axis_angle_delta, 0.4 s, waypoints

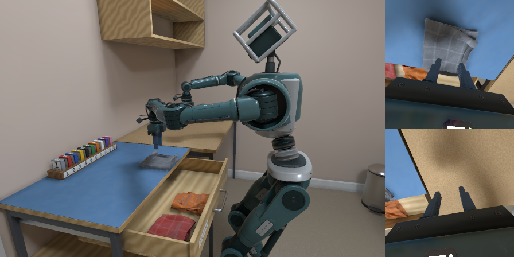R 509 -360 947, 0 0 -100, -1 -100 0, 43. L 550 5 899, 0 -6 -100, 0 -100 6, 40. Base. Camera 56 1050 1303, 27 -92 -27, -96 -28 -2

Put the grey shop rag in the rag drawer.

left position: -0.3 4.6 -2.0; gripper: 4.5
base: 0.0 0.0 0.0
